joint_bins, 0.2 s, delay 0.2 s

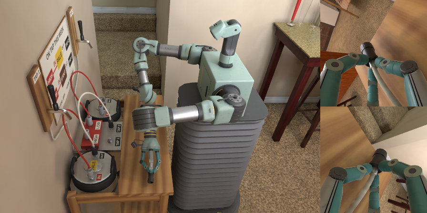R joints 96 18 -138 118 -139 123 31, 368 -302 48, -2 -80 -60, -88 -26 39, 13, tips 0 -11 145, 17 9 144, -11 8 145. L joints 95 14 -135 116 -139 126 29, 377 270 47, 1 80 -60, 87 -30 -39, 13, tips 0 11 145, 17 -9 145, -11 -8 146. Torso joints 345. Base. Camera 440 1029 1045, -9 -77 -63, -100 8 4

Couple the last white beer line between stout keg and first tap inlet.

139 147 140 124 134 121 125 0 128 128 128 128 128 128 128 128 128 133 139 148 125 134 125 131 1 128 128 128 128 128 128 128 128 128 127 128 128 128
